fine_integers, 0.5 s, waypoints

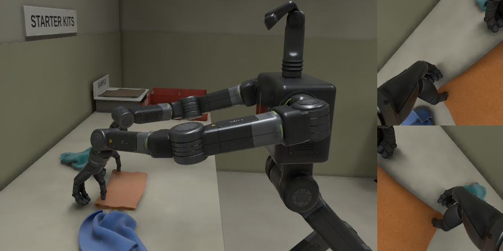R 630 -165 29, -26 -1 -97, 97 3 -26, 45, tips 15 16 124, 21 77 125, 4 77 125, -13 77 121, -28 79 109. L 645 48 28, -25 4 -97, -95 16 26, 41, tips 15 -19 124, 21 -75 125, 4 -74 125, -13 -75 122, -27 -77 109. Base. Camera 398 1085 602, -5 -96 -29, -100 4 4
62962,-16454,2932,-20477,-21204,2790,4541,1519,1643,12422,2117,7682,12523,374,7687,12515,-1267,7733,12144,-2763,7886,10907,64521,4822,2765,19067,-22648,-2951,4065,1512,-1904,12447,2090,-7492,12535,397,-7446,12533,-1264,-7465,12185,-2738,-7719,10926,0,0,0

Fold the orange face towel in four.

62342,-15559,8121,-17499,-24818,2024,4522,1507,1654,12418,2132,7743,12585,377,7743,12527,-1297,7707,12138,-2750,7890,10899,64228,6270,8182,19148,-23495,-1923,4013,1502,-1926,12437,2090,-7392,12535,417,-7541,12571,-1255,-7437,12113,-2774,-7736,10887,-5,25,1
